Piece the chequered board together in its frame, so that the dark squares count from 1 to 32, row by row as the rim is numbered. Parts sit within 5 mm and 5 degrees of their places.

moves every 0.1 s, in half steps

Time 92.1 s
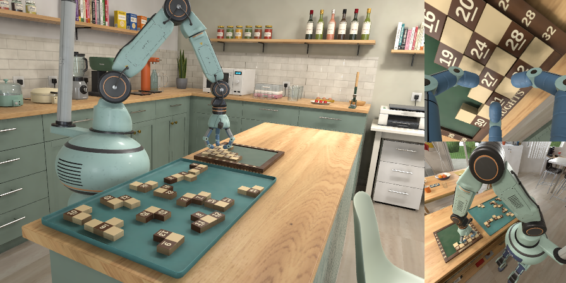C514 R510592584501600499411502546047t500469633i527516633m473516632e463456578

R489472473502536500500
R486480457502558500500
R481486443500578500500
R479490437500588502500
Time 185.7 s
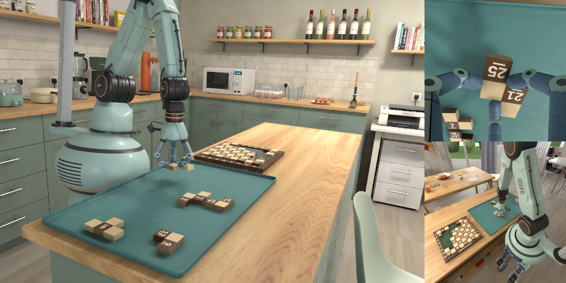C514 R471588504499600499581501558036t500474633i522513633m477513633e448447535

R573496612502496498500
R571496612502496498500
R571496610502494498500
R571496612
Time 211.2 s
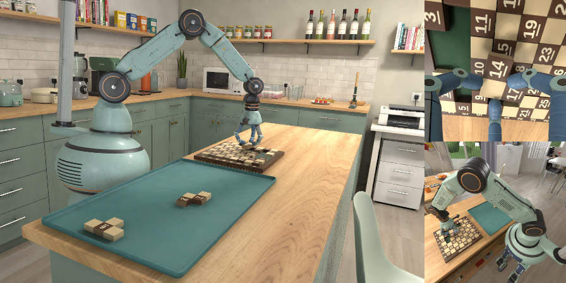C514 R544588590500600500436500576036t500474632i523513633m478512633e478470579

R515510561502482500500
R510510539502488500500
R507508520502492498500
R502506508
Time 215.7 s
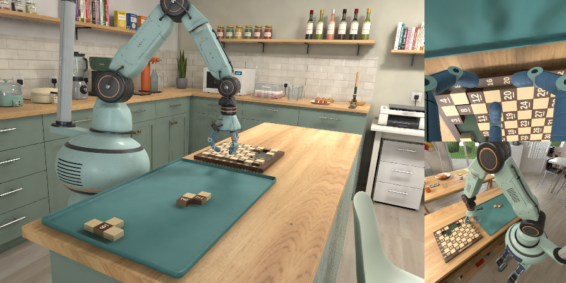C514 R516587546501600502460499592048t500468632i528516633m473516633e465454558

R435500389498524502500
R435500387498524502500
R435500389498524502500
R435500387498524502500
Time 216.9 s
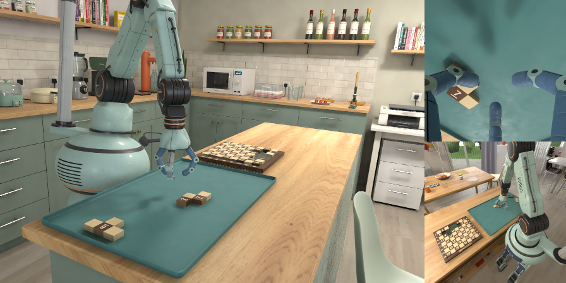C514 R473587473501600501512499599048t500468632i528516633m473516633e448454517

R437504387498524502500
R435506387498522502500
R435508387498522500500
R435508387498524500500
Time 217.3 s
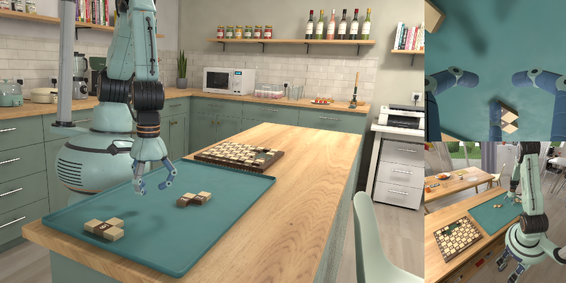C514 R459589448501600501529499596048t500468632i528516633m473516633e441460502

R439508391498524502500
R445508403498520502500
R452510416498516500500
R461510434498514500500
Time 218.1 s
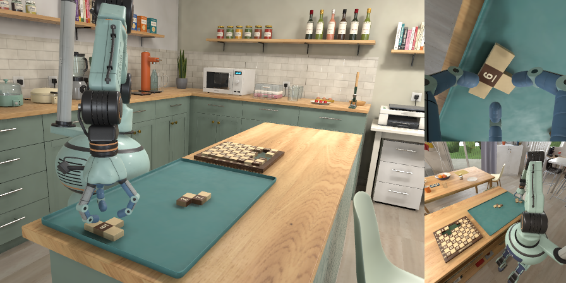C514 R443593419501600500549499587048t500468632i528516633m473516633e431473484

hold
hold
R500514500
R500526498
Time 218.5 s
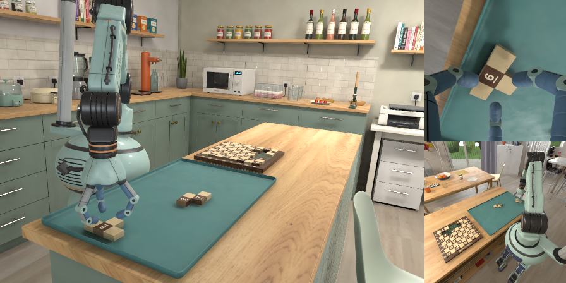C514 R443594419500600500549500587048t500468632i528516633m473516633e431474484

R500526498
R500520500
R500512500
R500506500
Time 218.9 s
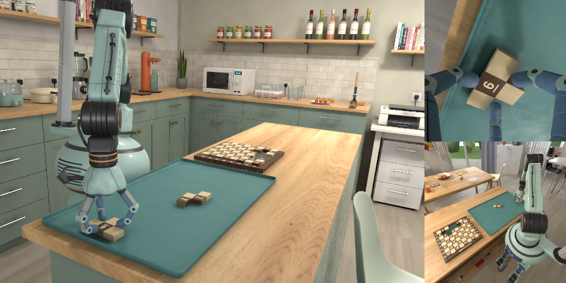C514 R443598419500600500549500587048t500468632i528516633m473516633e431476482

hold
hold
hold
Rt500504500i496498499m504498499
hold
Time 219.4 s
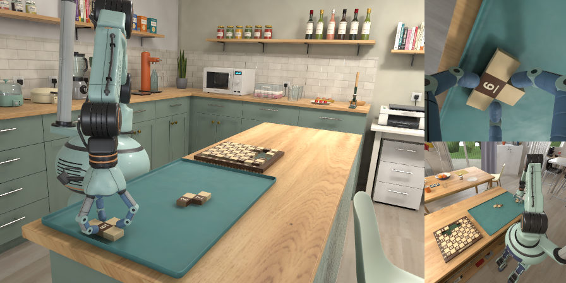C514 R443599418500600500549500587045t500470633i527515633m474515633e431476482

Ri496498500m505497500
Rt500506500i496498500m504497500
Rt500503500i496498500m504497500
Rt500501500i496497500m499500500
Ri496496499
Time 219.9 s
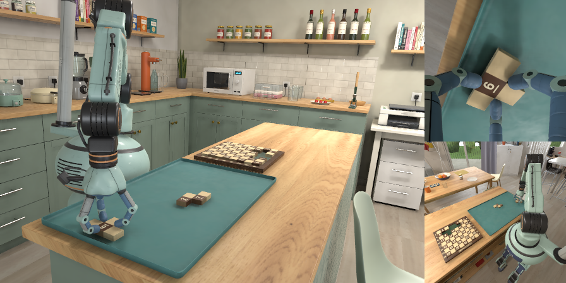C514 R443598418500600500549500587038t500472634i522514633m477514633e431476482

Ri495496499
Rt500502499i499498499m502498499
Rt500505498i497497498m505496498
Rt500505497i496496497m506496497
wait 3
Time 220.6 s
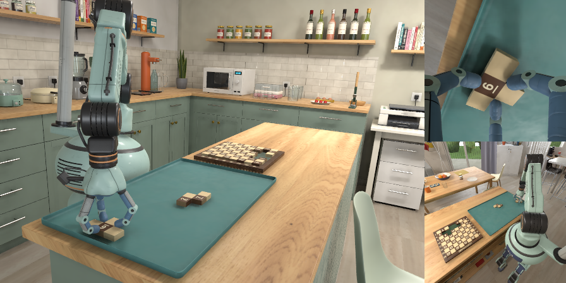C514 R443598418500600500549500587038t500471633i521513633m477514633e431476482

R500482500
R504464504
R515464523500494500500
R532476548500488500500
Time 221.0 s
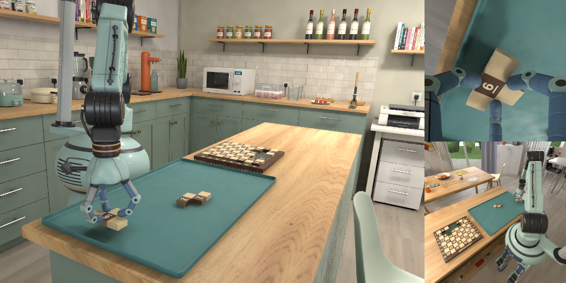C514 R445592422501600500547500589038t500471633i521513633m477514633e432472485

R551482571500480502500
R564486589500476502500
R569488599500474500500
R571490604500472498500
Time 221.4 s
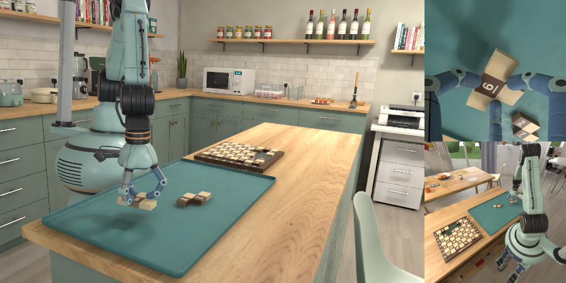C514 R457590439500600499532501595038t500471633i521513633m477514633e439463497

R569492601502470500500
R571492602502472500500t500505498i497496497m505495497
R573494604502472500500
R571494604502472500500
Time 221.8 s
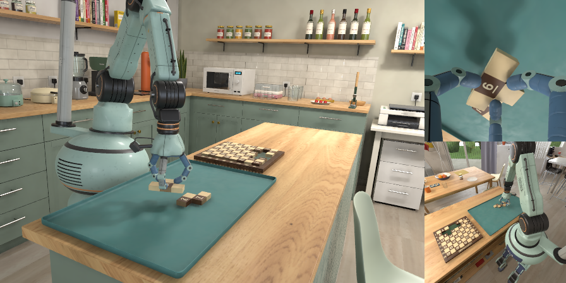C514 R474588464499600499508501600038t500471633i521513633m477514633e448457511

R571496604502472498500
R571496600502472498500
R571496602502472498500
R571496604502472500500
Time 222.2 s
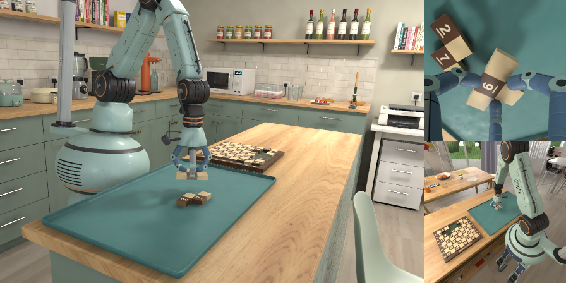C514 R487587484500600499489501599038t500471633i521513633m477514633e455454525

R571496602500472500500
R571498602500472498500
R573498602502472498500
R573498602502472498500
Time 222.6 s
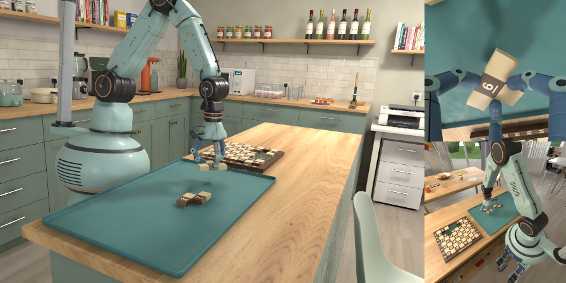C514 R504587509500600499466501594038t500471633i521513633m477514633e461453538

R573498602502472498500
R573498604502472500500
R573500604502472500500
R573500602502472498500
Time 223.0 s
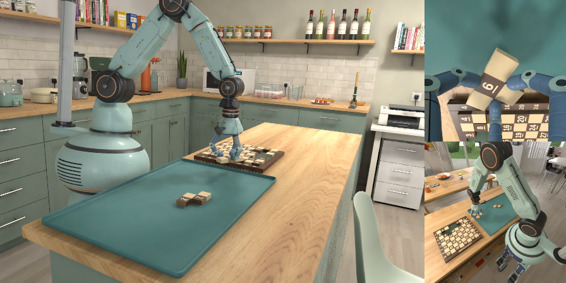C514 R519586532500600499447501585038t500471633i521513633m477514633e467456550

R573500602502472498500i497496498m504494497
R575500604502472498500
R573502604502472498500
R573504604500472498500
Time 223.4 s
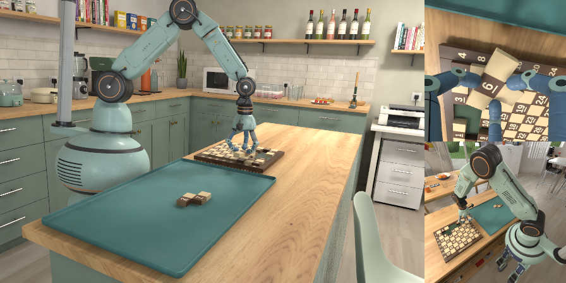C514 R535587555501600500430501571038t500471634i521513633m477513633e473461561

R573506602500472500500
R573506602502472500500
R566506591502474498500
R556506579502478498500
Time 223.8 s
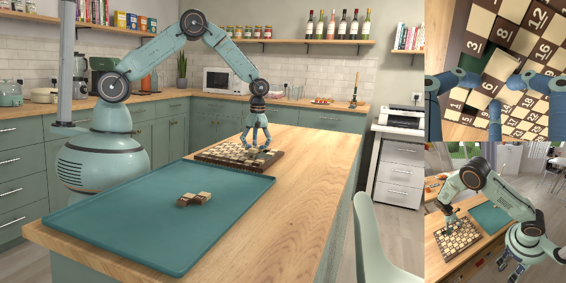C514 R549588576501600500417501556038t500471634i521513633m477513633e480470571

R547508566502482498500i499497499m504496498
R538508552500486498500m503496498
R524508533500492498500
R513510519502496500500
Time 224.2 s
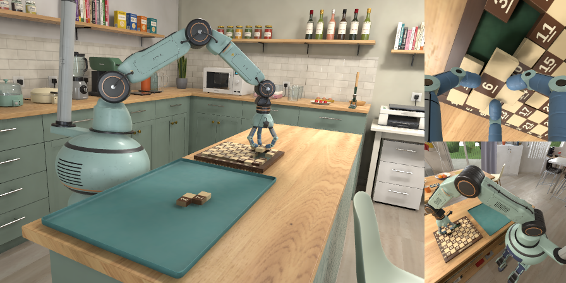C514 R556590585501600500413501548038t500471634i521513633m477513633e484477576

R506506508502498500500
hold
hold
hold
R500502498
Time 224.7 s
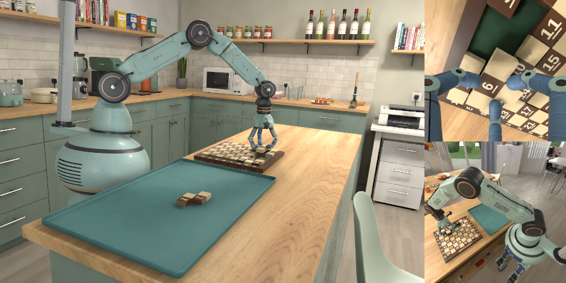C514 R557591587501600500412501548038t500471634i521513633m477513633e485478576

R500506500500500498500
R498508500
R498506500502500498500
R500506500
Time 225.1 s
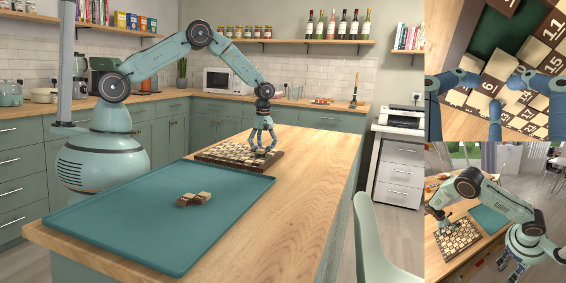C514 R556592587502600501412501548038t500471634i521513633m477513633e485478576

R500506500
R500506500
R500508500
R500510500
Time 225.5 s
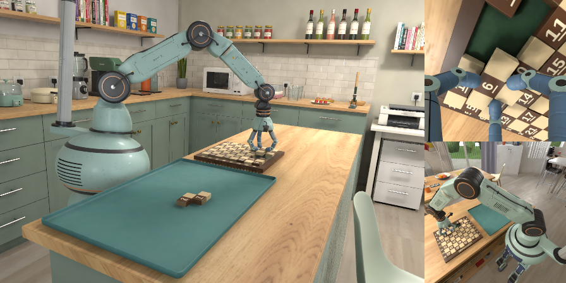C514 R556594587502600501412501548038t500471634i521513633m477513633e485479576

R500512500
R500508500
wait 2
Rt500504498i499498499m502497498
Rt500501500i500499500m501499500
Rt500499500i501501500m499501500
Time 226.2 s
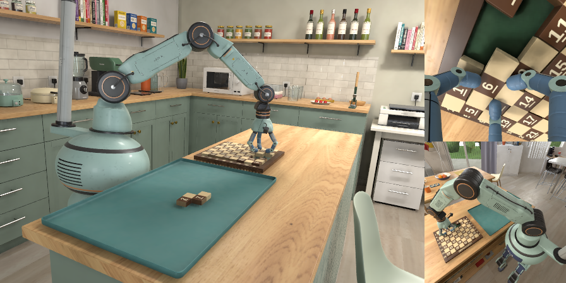C514 R556595587502600501412501548038t500471634i521513633m477513633e486480576

Rt500496500i503502500m497502500
Rt500495500i504502500m496502500
Rt500498500i505502500
Rt500501499
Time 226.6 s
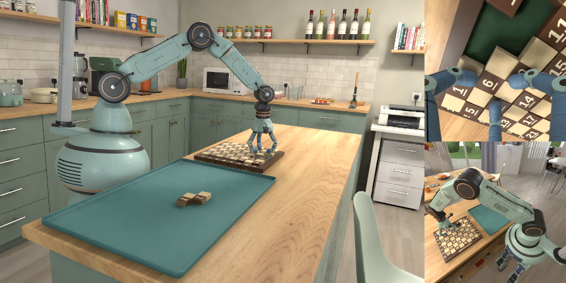C514 R556595587502600501412501548046t500467634i525515633m474515633e486480576

hold
R500498500
R500486500
R498474496
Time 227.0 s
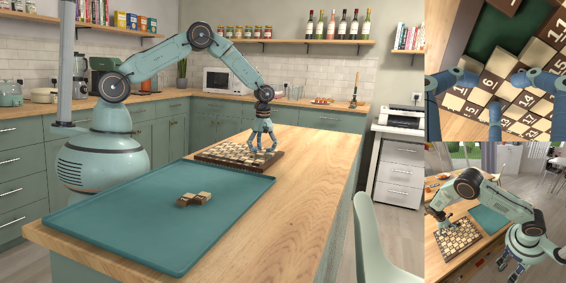C514 R556594587502600501412501548047t500468633i527516633m473515633e486479576

R487472475500510500500
R472476449500520500500
R460482420500532500500
R449486401500540502500
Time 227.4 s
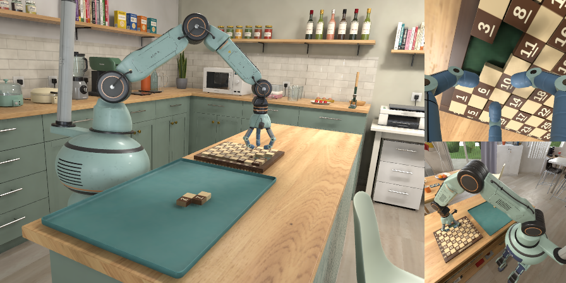C514 R551589576503600501420502560047t500468633i527516633m473515633e481472571

R443490391500542502500
R441492387498544502500
R441494387498546502500
R441496385500546502500
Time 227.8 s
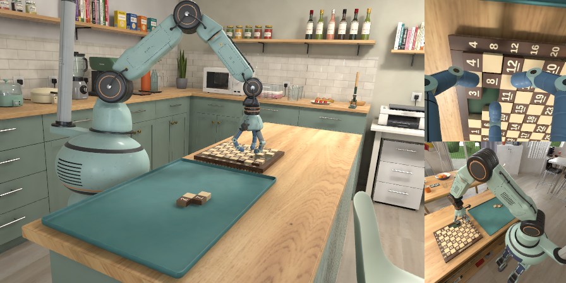C514 R541587555502600500440501580047t500468633i527516633m473515633e475463560

R441498385500544502500
R441500387498544502500
R441500387498546502500
R441502387500546502500
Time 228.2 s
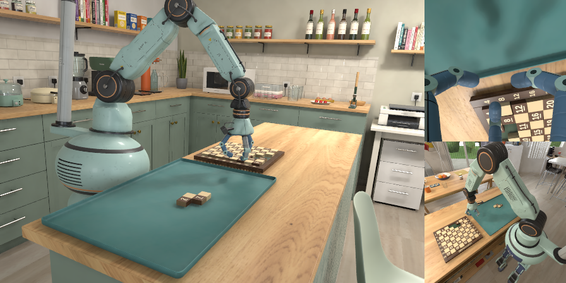C514 R526587527501600500475500597047t500468633i527516633m473515633e471459548

R441504387500544502500
R441504387498544502500
R441504385498546502500
R443506387500544500500
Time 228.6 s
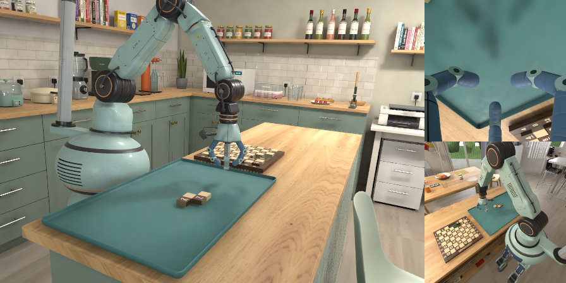C514 R513587502501600500509500600047t500468633i527516633m473515633e467458535

R443508387500544500500
R441510387498546502500
R447510399498540502500
R454510410500534502500
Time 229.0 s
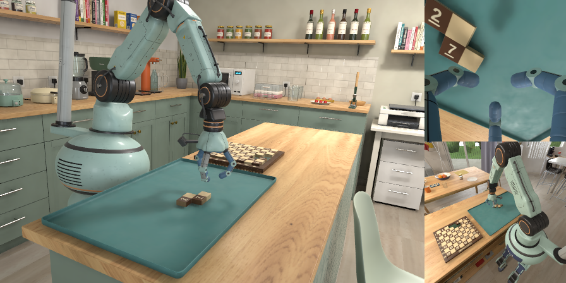C514 R501589478500600500541500591047t500468633i527516633m473515633e462461521

R463512426500528500500
R473514445498522500500
R482512465498516502500
R491510480498508502500
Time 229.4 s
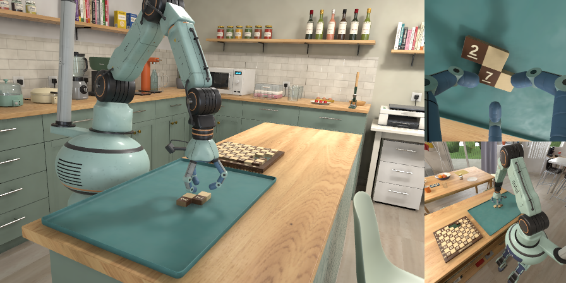C514 R495592466500600500556500583047t500468633i527516633m473515633e460464512

R496506492
R498502498
R500500500500500500500
R500500500
R500502500
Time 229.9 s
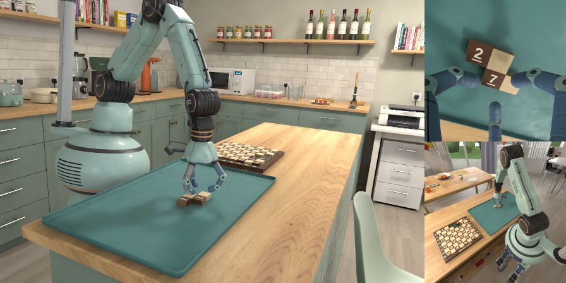C514 R494593464500600500557500582047t500468633i527516633m473515633e460465511

R500514502
R502524502500502498500
R502524500
R500520500
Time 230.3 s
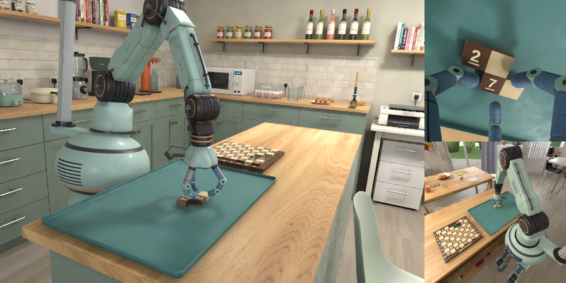C514 R495597464500600500558500581047t500468633i527516633m473515633e462467510

R500514500
R500506500
hold
hold
Rt500504500i496497500m505497500
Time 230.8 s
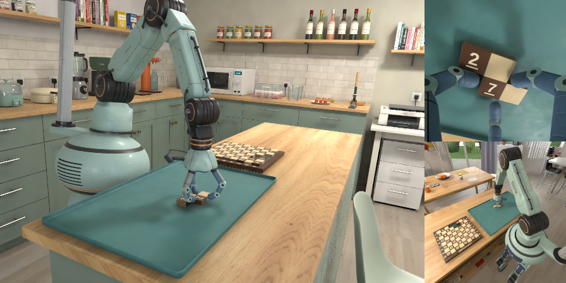C514 R495599464500600500558500581047t500468633i527516633m473515633e462468509

hold
Ri495497500m505497500
Rt500506500i495498500m505497500
Ri495498500m505497500
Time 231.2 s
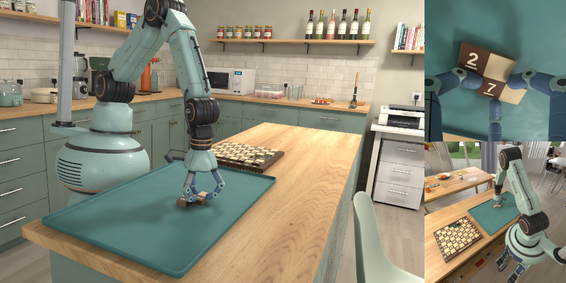C514 R495598464500600500558500581037t500473633i522513633m478512633e462468509

Rt500501499i498499499m502499499
R500502500t500502498i495496497m505497496
Rt500503497i494496496m506497495
Rm506498496
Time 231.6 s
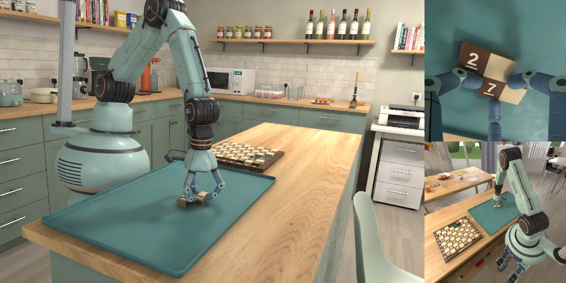C514 R495598464500600500558500581036t500473633i522513633m478512633e462468509

Ri495497497
hold
hold
R500482500
R502464504500502500500
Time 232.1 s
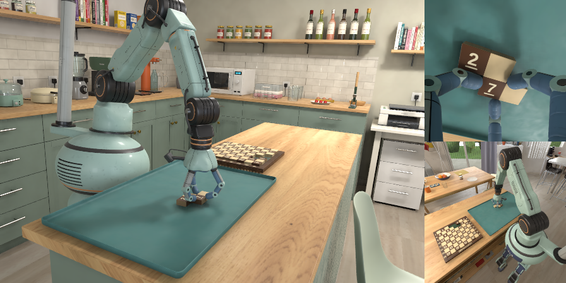C514 R494598464500600500558500581036t500473633i523513633m478512633e462467510

R513464525500520500500
R526472549502542500500
R542478576502566500500
R554480595500582500500
